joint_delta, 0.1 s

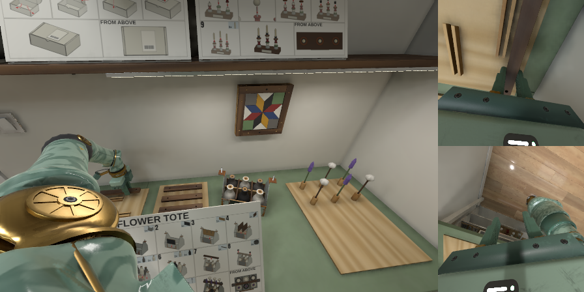R joints 70 96 -75 123 -124 97 -87, 313 -453 1041, 1 -3 -100, -100 8 -1, 48. L joints 53 82 -114 45 -49 53 -115, 188 748 841, 1 0 -100, 65 76 0, 21. Torso joints 408. Base. Head 42 34. Camera 110 60 1463, 61 56 -56, 67 -74 0

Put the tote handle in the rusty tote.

R500500500499500500500501 L610592531664269520651490 B500500500
